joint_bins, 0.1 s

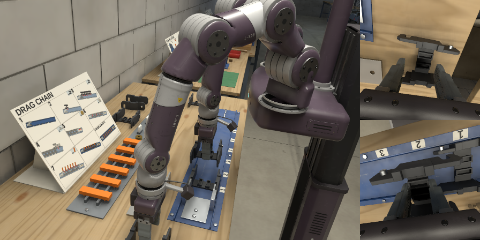R joints -50 46 37 92 5 11 47, 259 53 77, -8 -7 -99, 2 100 -7, 35. L joints 43 45 47 71 1 17 -44, 338 451 67, 0 -1 -100, 0 100 -1, 56. Torso joints 867. Base. Camera 163 989 656, 19 -88 -44, -97 -25 7

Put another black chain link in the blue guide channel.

126 128 127 128 129 129 129 69 129 129 127 126 129 129 127 153 128 128 128 128
